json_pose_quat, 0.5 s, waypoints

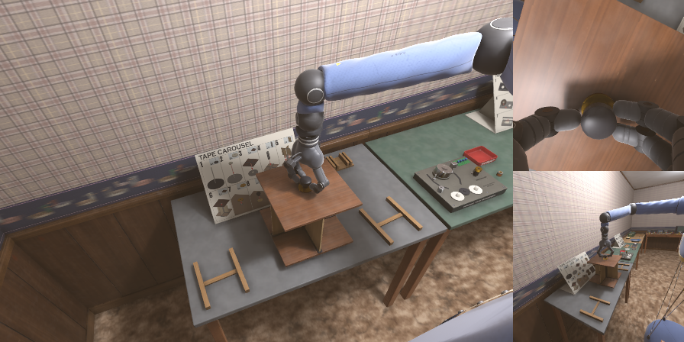R 720 132 272, 0 1 -100, 86 50 0, 36, tips 0 -32 159, 15 26 161, -15 28 160. Base. Camera 30 354 1017, 73 -6 -68, -16 -98 -8
{"arm": {"position": [0.720, 0.132, 0.272], "rotation": [0.002, -0.498, -0.867, -0.004], "gripper": 0.036, "thumb": [0.000, -0.032, 0.159], "index": [0.015, 0.026, 0.161], "middle": [-0.015, 0.028, 0.160]}, "base": [0.000, 0.000, 0.000]}

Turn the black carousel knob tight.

{"arm": {"position": [0.719, 0.132, 0.271], "rotation": [0.003, -0.443, -0.896, -0.004], "gripper": 0.046, "thumb": [0.000, -0.034, 0.159], "index": [0.015, 0.033, 0.160], "middle": [-0.015, 0.034, 0.160]}, "base": [0.000, 0.000, 0.001]}
